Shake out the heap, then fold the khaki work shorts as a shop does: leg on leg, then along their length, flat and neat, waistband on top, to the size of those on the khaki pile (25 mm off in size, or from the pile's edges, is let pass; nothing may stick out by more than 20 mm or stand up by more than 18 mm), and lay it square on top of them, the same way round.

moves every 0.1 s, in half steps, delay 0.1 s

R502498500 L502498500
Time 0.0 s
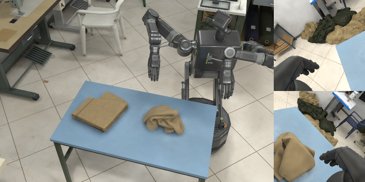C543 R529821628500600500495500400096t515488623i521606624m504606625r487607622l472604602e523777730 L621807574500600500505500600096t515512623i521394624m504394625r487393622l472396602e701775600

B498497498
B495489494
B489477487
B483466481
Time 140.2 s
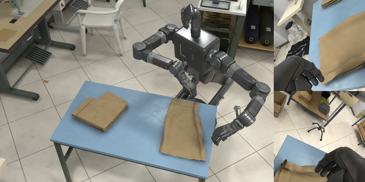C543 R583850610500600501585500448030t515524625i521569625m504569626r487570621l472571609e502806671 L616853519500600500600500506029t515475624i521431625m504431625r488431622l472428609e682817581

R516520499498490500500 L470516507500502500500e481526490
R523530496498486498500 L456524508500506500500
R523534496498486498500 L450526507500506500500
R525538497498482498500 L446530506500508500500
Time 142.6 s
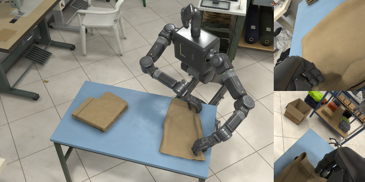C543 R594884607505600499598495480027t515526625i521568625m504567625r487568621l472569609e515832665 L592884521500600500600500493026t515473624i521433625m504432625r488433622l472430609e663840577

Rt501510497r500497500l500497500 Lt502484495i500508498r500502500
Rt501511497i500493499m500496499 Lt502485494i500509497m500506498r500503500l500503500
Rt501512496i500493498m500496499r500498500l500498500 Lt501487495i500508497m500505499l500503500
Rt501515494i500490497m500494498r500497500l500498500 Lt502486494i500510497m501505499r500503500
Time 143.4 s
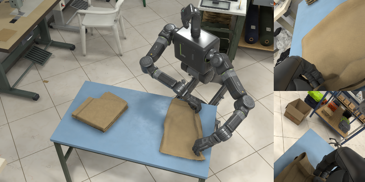C543 R594884607505600499598495480000t517545620i521559624m504559623r487559621l472561609e515832665 L592883521500600500600500493001t517456620i521440624m505440624r488440622l472438609e663840577

Rt504526485i498481493m501491497 Lt504472484i499521492m500509497r500503500l500503500
Rt504528483i498479491m501490496r500498500l500498500 Lt504470482i498522491m500510496
Rt504528482i498478491m500489496r500498500l500498500 Li497523490r500503500l500502500
Rt505529482i501477490r500498500l500498500 Lt504469481m500511496l500502500
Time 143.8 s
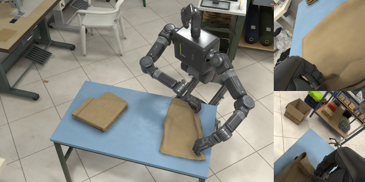C543 R594883607505600499598495480000t516546620i518560625m505558623r487557621l472559609e515832665 L592883521500600500600500493000t517456621i523441625m504442624r488443622l472442609e663840577

Li496523489m501512495r500503499l500502500
Rt505530482i501476490m501489496r500498500l500498500 Lt505468480i498524489
Rt504528482m501488495r500498500l500498500 Li499525489l500501500
Ri493483492l500498500
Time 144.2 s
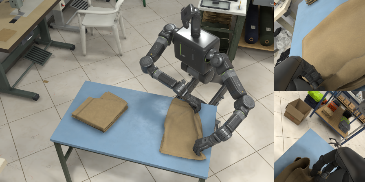C543 R594883607505600499598495480000t516550619i527554624m504558624r487555621l472557609e515832665 L592883521500600500600500493000t515455621i519440625m504443624r488446622l472444609e663840577

Ri497479490m501487495r500498500l500498500 Lt506468480r500501500
Rt507526483i499478490 Li499526489m500512495l500501500
hold
Rt507527483m501485494 Lr500502500
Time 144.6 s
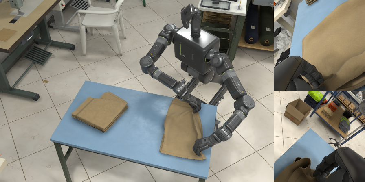C543 R594883607505600499598495480000t514551619i522557625m504559625r487553621l472554609e515832665 L592883521500600500600500493000t516455621i521440625m504442625r488446622l472445610e663840577

Ri497478489m501485493r500499500l500499500 Lt505466479i499526488m501512494l501501500
hold
Rt507528482i497477489l500499500
Li500527488m500513494
Ll500501500
L500498502r500502500
R499492504r500499500 L498490502
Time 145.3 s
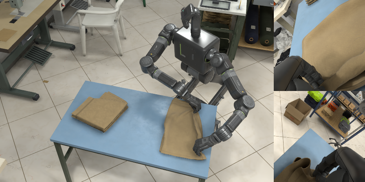C543 R594883607505600499598495480000t514552619i522557625m505559626r487551621l472553609e515832665 L592883521500600500600500493000t515455621i519440626m503443625r487447622l473446610e663840577

R495484503 L495480503t506465478i500528487
R493476505 L491470504
R491470506 L489464506m502513494
R489466506 L489460506l500501500
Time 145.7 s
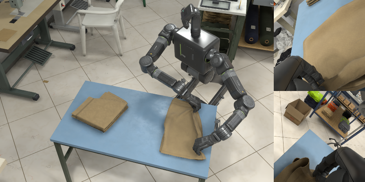C543 R594881607505600499598495480000t514552619i522557625m505559626r487551622l472553609e514831666 L591881521500600500600500493000t516455622i521440626m503443625r487449622l473447610e662839576

R489466504 L489458506
R491468504 L487458506
R491470504 L489462506
R491472504 L491468506
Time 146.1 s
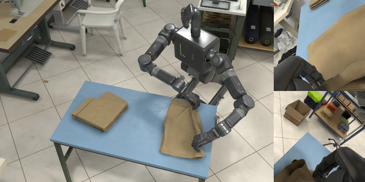C543 R592875607505600499598495480000t514552619i522557625m505559626r487551622l472553609e512828666 L589873522500600500600500493000t516455622i521440626m504443626r487449622l473448610e661837575

R493476505 L493474505
L495482503
Lr500501500
hold
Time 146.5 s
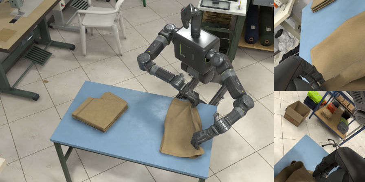C543 R590871608505600499598495480000t514552619i522557625m505559626r487551622l472553609e511826667 L587868523500600500600500493000t516455622i521440626m504443626r487449622l473448610e660836574

hold
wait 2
L504504503
R500496502 L508514501
L513524498
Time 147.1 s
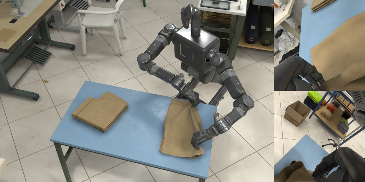C543 R590871608505600499598495480000t514552619i522557625m505559626r487551622l472553609e511826667 L587869523500600500600500493000t516455622i521440626m504443626r487449622l473448610e660836574

L515528497
L517530497
L517532497
L517530497
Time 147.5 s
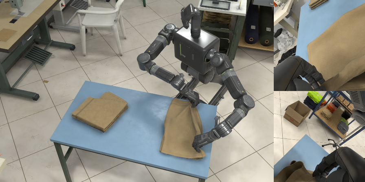C543 R590871608505600499598495480000t514552619i522557625m505559626r487551622l472553609e511826667 L590875522500600500600500493000t516455622i521440626m504443626r487449622l473448610e662838575

L514530499
L513524498
L512520500t505465478i498528487
L506510501t503474486i498522491m501510495r500499499l500498500
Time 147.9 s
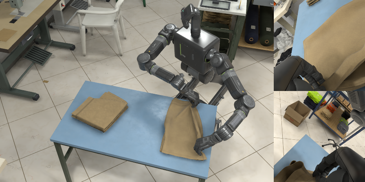C543 R590871608505600499598495480000t514552619i522557625m505559626r487551622l472553609e511826667 L593881521500600500600500493000t516455622i521440626m504443626r487449622l473448610e663839577

Lt500493497i499511496m500504498r500495499l500495500
Lt500507502i501503499m500500499r500493500l499492500
L502496502t501509503m500499500l500494500
Lt500509502i502502499
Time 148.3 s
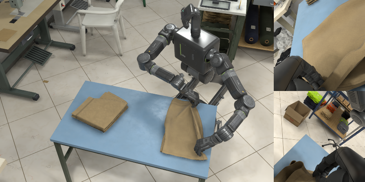C543 R590871608505600499598495480000t514552619i522557625m505559626r487551622l472553609e511826667 L593883521500600500600500493002t516459623i520441626m504443625r487444622l472442609e663840577

Lt499509501i502499499m500497500r500497500l500497500
Li501497500m500497500r500496500l500496500
Lt500502500
Li499498501
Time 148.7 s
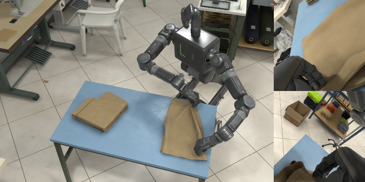C543 R590871608505600499598495480000t514552619i522557625m505559626r487551622l472553609e511826667 L594883521500600500600500493013t515469624i522441625m504440625r487440622l472438609e663840577

Lt500501500i499497500m500497500r500497500l500497500
Lt500502500i499496500m500496500r500496500l500497500
Li500497500
hold
Lt500502500i500498500m500498500r500498500l500498500
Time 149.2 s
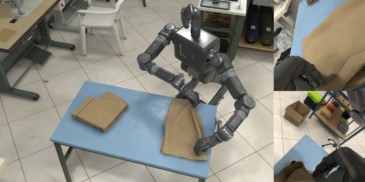C543 R590871608505600499598495480000t514552619i522557625m505559626r487551622l472553609e511826667 L594883521500600500600500493019t515470624i521436625m504436625r487436622l472434610e663840577

Lt500504500i500496500m500497500r500497500l500496500
Li500497500
hold
L500496502
L500488502
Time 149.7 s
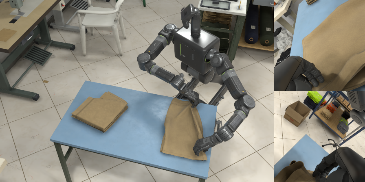C543 R590871608505600499598495480000t514552619i522557625m505559626r487551622l472553609e511826667 L594883521500600500600500493026t515474624i521433625m504433625r487432622l472430609e663840577

L500478500
L500468500
L500464498
L501462496
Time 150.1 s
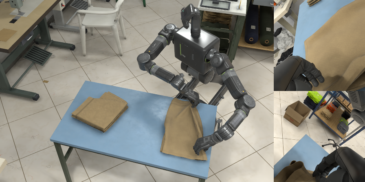C543 R590871608505600499598495480000t514552619i522557625m505559626r487551622l472553609e511826667 L594879520500600500600500493026t515474624i521433625m504433625r487432622l472430609e663839576

L501464492
L503466486
L502470478
L499474473
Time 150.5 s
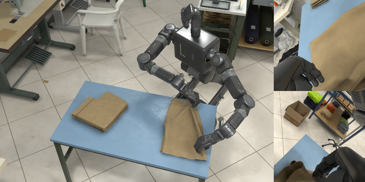C543 R590871608505600499598495480000t514552619i522557625m505559626r487551622l472553609e511826667 L594872517500600500600500493026t515474624i521433625m504433625r487432622l472430609e662837575

L497478471
L499482473
L500486478
L500492488
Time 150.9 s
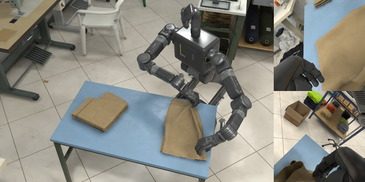C543 R590871608505600499598495480000t514552619i522557625m505559626r487551622l472553609e511826667 L594869511500600500600500493026t515474624i521433625m504433625r487432622l472430609e655835572

hold
L500496502
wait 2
L501504504500500502500
L501512504499498504500
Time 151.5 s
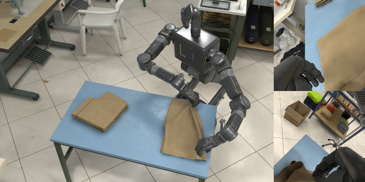C543 R590871608505600499598495480000t514552619i522557625m505559626r487551622l472553609e511826667 L593868510500600500600500493026t515474624i521433625m504433625r487432622l472430609e653834571

L503518505499496504500
L505520505499496504500
L505524505499494504500
L505528505501494506500
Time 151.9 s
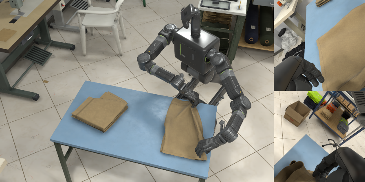C543 R590871608505600499598495480000t514552619i522557625m505559626r487551622l472553609e511826667 L594872510498600500600502495026t515474624i521433625m504433625r487432622l472430609e655836572

L505530507501494506500e517510509
L505528507499494506500
L505526507499494504500
L503524505499494504500
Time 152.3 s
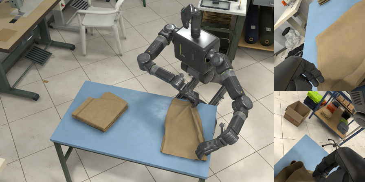C543 R590871608505600499598495480000t514552619i522557625m505559626r487551622l472553609e511826667 L595878511494600500600506499026t515474624i521433625m504433625r487432622l472430609e659838574

L503522505499496504500
L503516505499498504500
L501508504500498502500
hold
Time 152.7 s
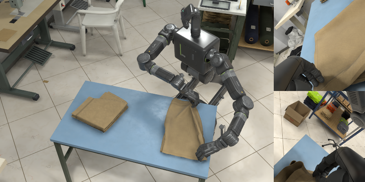C543 R590871608505600499598495480000t514552619i522557625m505559626r487551622l472553609e511826667 L595883512491600499600509502026t515474624i521433625m504433625r487432622l472430609e661841576

hold
Lt500498500r500503500l500503500
Lt501493498i500503499m500502499r500507500l500507500
Lt501487497i500507499m500504499
Lt501485496i500508498m500504499
